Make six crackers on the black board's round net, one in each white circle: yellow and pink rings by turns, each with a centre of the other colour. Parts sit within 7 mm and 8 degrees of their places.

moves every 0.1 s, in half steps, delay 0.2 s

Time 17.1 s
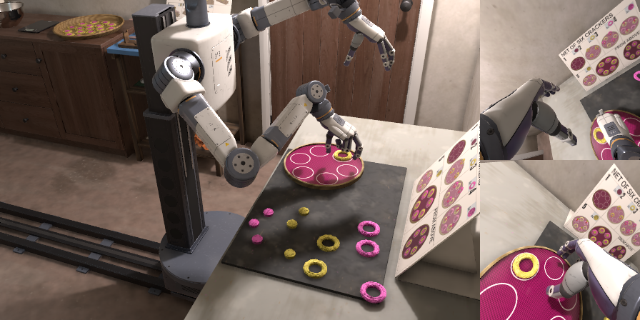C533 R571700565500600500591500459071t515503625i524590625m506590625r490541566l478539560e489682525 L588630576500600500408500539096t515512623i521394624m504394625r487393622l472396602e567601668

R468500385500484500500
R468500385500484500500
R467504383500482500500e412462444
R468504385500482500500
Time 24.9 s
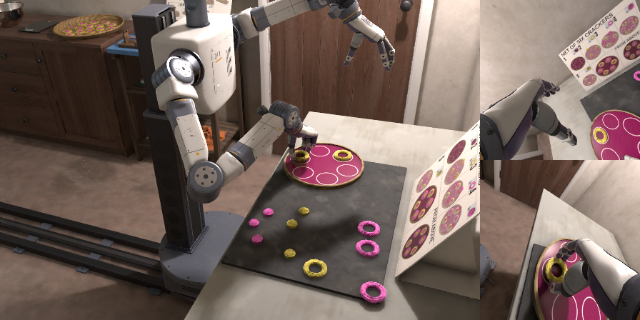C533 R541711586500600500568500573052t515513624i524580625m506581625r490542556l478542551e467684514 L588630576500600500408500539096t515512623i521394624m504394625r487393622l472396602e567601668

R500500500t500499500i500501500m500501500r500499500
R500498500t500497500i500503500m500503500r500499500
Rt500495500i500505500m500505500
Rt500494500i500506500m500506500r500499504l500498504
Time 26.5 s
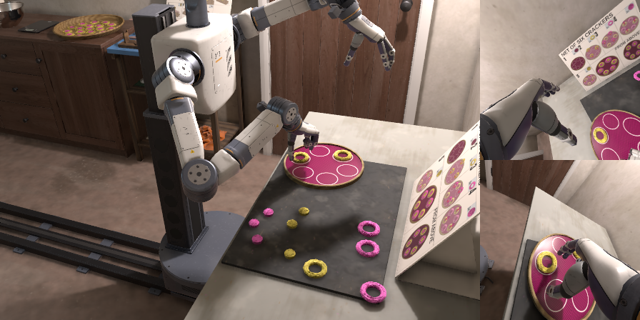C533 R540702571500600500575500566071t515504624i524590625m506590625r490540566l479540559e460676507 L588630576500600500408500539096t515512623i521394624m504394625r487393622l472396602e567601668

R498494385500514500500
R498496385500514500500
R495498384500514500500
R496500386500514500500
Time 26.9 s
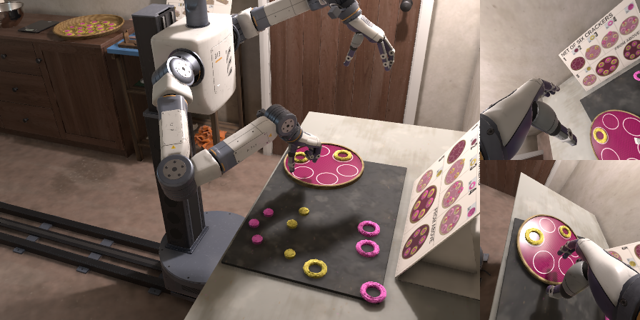C533 R540700548500600500581500558071t515504624i524590625m506590625r490540566l479539560e447668502 L588630576500600500408500539096t515512623i521394624m504394625r487393622l472396602e567601668

R496502386498514501500
R496502386498514501500
R496504386500514500500
R496506386500514500500
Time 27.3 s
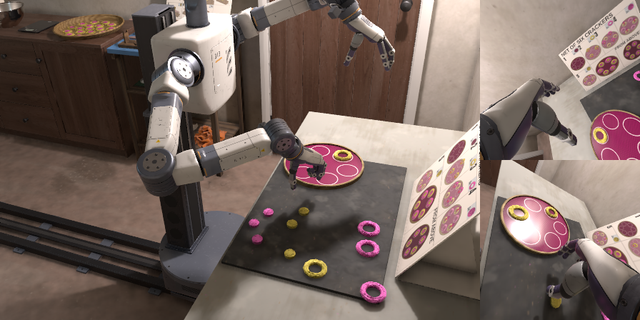C533 R539700528500600500586500551071t515504624i524590625m506590625r490540566l479539560e439662499 L588630576500600500408500539096t515512623i521394624m504394625r487393622l472396602e567601668

R497506387500514500500
R496506386498516501500
R497510387498516501500
R497510387499514498500
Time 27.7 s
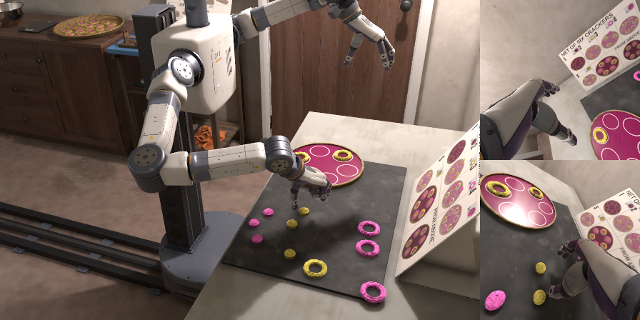C533 R538701505500600501591500542071t515504624i524590625m506590625r490540566l479539560e437659499 L588630576500600500408500539096t515512623i521394624m504394625r487393622l472396602e567601668

R496512386499514498500
R495514388498514501500
R496516395498514501500
R499516407498514501500e530500500
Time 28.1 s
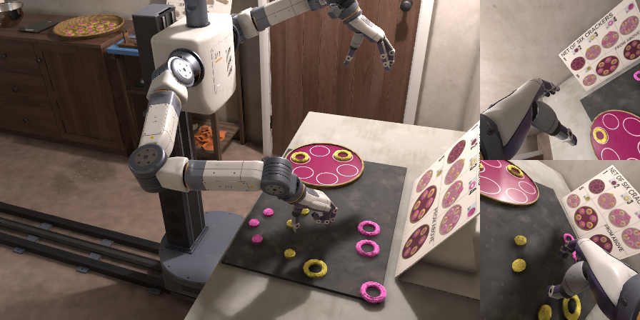C533 R537703482500600500594500533071t515504624i524590625m506590625r490540566l479539560e440660499 L588630576500600500408500539096t515512623i521394624m504394625r487393622l472396602e567601668

R499516428500514500500e525500500
R499512448498510501500
R498510467497508499500t500503500i500498500m500499500
R500506479t500508500i500496500m500496500r500500498l500501498
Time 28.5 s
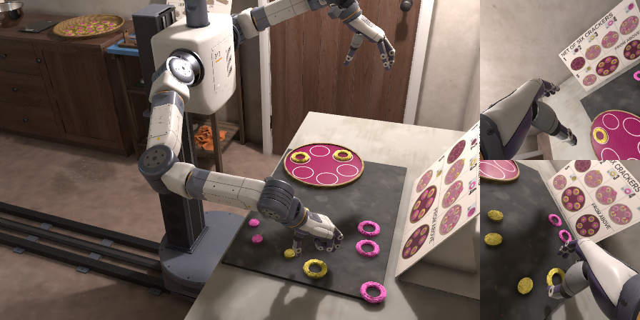C533 R537706465500600501597500524071t515504624i524590625m506590625r490540566l479539560e446661499 L588630576500600500408500539096t515512623i521394624m504394625r487393622l472396602e567601668

R500504491500502500500t500503500i500499500m500499500r499500500l500501500
Rt500506500i500496500m500496500r500500499l500500499
R500500500t500498500i500499500m500499500r500500501l500500501
hold
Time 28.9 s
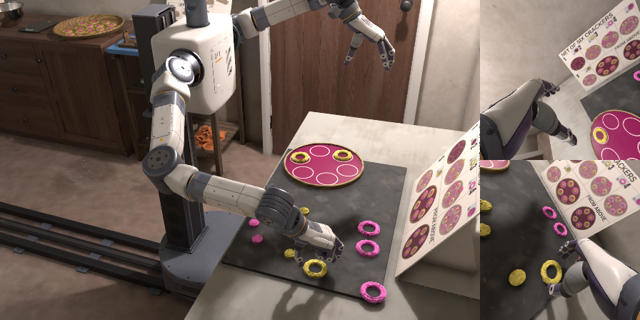C533 R536708461500600500598500521063t515509624i524587625m506588625r490540565l478540559e447661499 L588630576500600500408500539096t515512623i521394624m504394625r487393622l472396602e567601668

Ri500501500m500501500
Ri500501500
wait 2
R500510500
R500522500
R500526500
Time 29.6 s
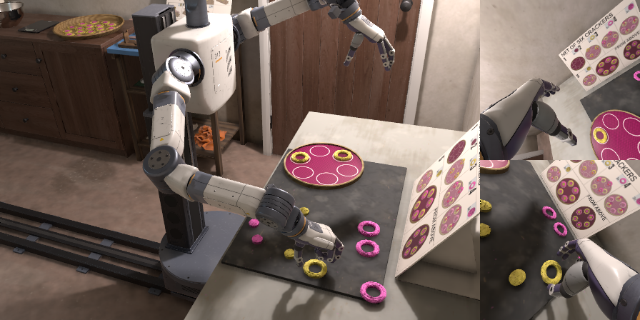C533 R536709461500600500598500521064t515507624i524586625m506587625r490540566l478539560e447661499 L588630576500600500408500539096t515512623i521394624m504394625r487393622l472396602e567601668

R500522500
R500516500
R500512500t500505500i500495500m500494500
R500506500500502500500m500490500
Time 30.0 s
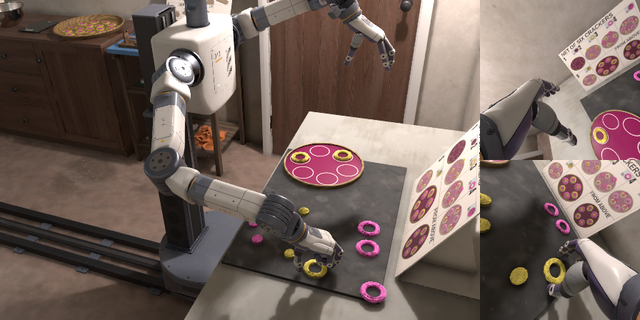C533 R536712461500600500598500521064t515507624i524586625m506587625r490540566l478539560e447663500 L588630576500600500408500539096t515512623i521394624m504394625r487393622l472396602e567601668

R500502500500504500500t500505500i500495500m500495500
R500500500500504500500t500504500i500495500m500495500
Rt500499500i500495500m500501500
Rt500503500i500499500m500498500
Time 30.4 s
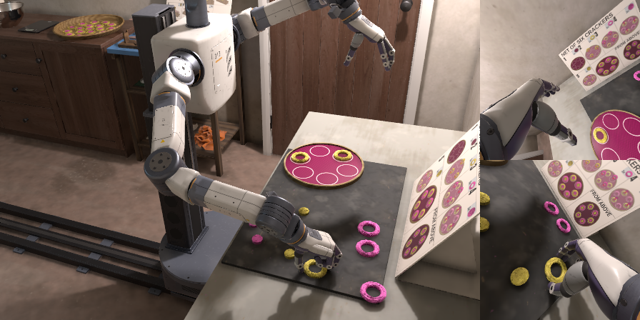C533 R536713461500600500598500519055t515511624i524581625m506581625r490540566l478539560e447663500 L588630576500600500408500539096t515512623i521394624m504394625r487393622l472396602e567601668

Rt500509500i499498500m500497499r500500498l501500498
Rt501514499i499497500m500494499r500500497
Rt501512499i499496500r500500497l501500497
Rt500512499i500493500m500493499r500500497
R500496500i500493499r500500497l501500498
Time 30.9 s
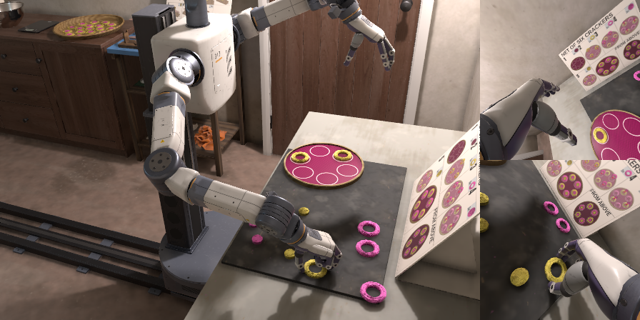C533 R536713461500600500598500519053t516513625i523580626m506580625r490540563l479539557e447663500 L588630576500600500408500539096t515512623i521394624m504394625r487393622l472396602e567601668

R500490500r500500497l500500498
R502478503
R503466510r500500497l500500498
R507460528500502500500
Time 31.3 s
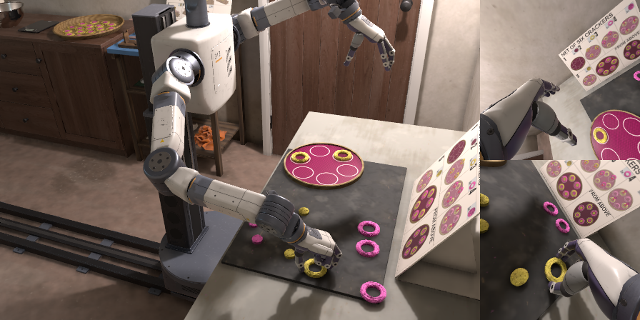C533 R537710462500600500598500519052t515512625i524579625m506580625r490540560l479540554e446663499 L588630576500600500408500539096t515512623i521394624m504394625r487393622l472396602e567601668

R511462553t501512499i499495500r500501498l500501498
R518468582500502500500
R524474601500502500500
R527480615500502500500r499501499l500501499
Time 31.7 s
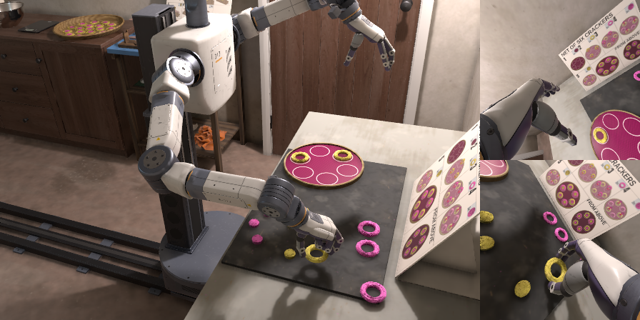C533 R539704471500600500598500518052t515512625i524580626m506580625r490541558l478540552e442660499 L588630576500600500408500539096t515512623i521394624m504394625r487393622l472396602e567601668

R529486619500502500500
R529490619e504500500
R529494619502502499500r500501499l500501499
R529496619
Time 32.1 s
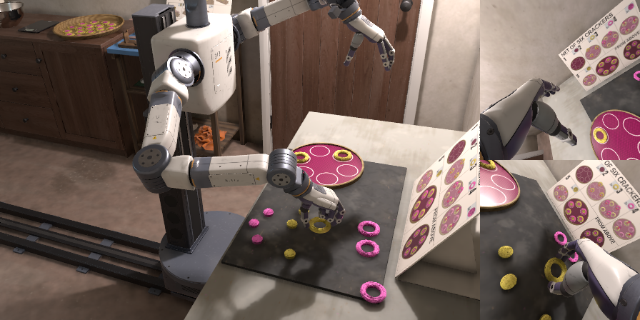C533 R544701494500600499599500517052t515512625i524580626m506580625r490542557l478541552e441660499 L588630576500600500408500539096t515512623i521394624m504394625r487393622l472396602e566601668

R528500620502502499500
R529502619
R529504619500502500500
R529508619501502502500
